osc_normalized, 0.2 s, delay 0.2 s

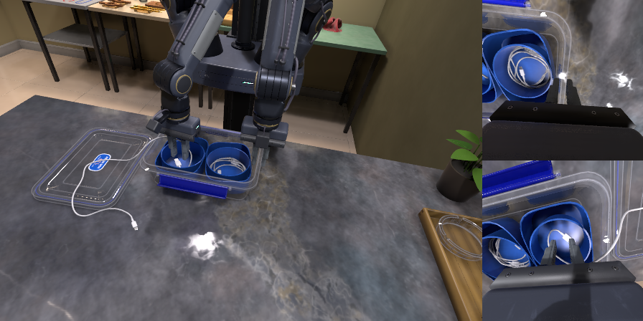R 448 -77 60, 0 0 -100, -12 -99 0, 24. L 436 145 80, 0 0 -100, -1 100 0, 14. Base. Camera 982 162 560, -74 -9 -67, -19 98 8

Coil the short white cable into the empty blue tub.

[-0.002, -0.001, 0.079, 0.000, -0.001, 0.661, 0.56, 0.000, 0.000, 0.000, 0.000, 0.000, 0.000, 1.00, 0.000, 0.000, 0.000]
